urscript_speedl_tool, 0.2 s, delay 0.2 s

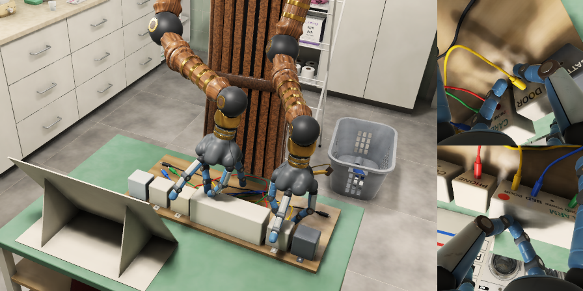R 15 880 1111, -18 98 -11, 56 0 -83, 0, tips 0 -6 179, 125 0 173, 0 9 178, -124 0 173. L 248 945 1080, -5 99 -11, 90 -1 -43, 20, tips 0 20 179, 143 0 160, 1 -20 179, -143 0 161. Camera 1854, 3 55 84, 100 -5 0

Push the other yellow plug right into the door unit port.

speedl(in_tool([0.000, 0.000, 0.000, 0.00, 0.00, 0.00]), a=5) # right
rq_move(255) # right
set_thumb([0.000, 0.000, 0.000]) # right
set_index([0.000, 0.000, 0.000]) # right
set_middle([0.000, 0.000, 0.000]) # right
set_ring([0.000, 0.000, 0.000]) # right
speedl(in_tool([-0.001, 0.007, 0.006, 0.00, 0.00, 0.00]), a=5) # left
rq_move(239) # left
set_thumb([0.000, -0.025, 0.000]) # left
set_index([0.000, 0.000, 0.000]) # left
set_middle([-0.008, 0.024, 0.003]) # left
set_ring([0.000, 0.000, 0.000]) # left
